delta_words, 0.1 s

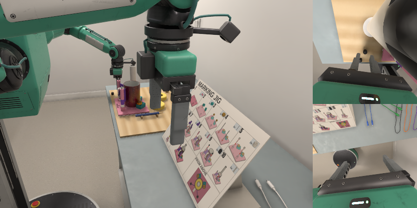R 19 194 342, 0 100 0, 27 0 -96, 110. L -213 514 1261, 0 100 0, 10 0 -100, 30. Base. Camera 579, 1 44 90, 100 -2 0

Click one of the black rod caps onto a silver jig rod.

R right 0 L down 8 near 1 tipaway 0 B500500500
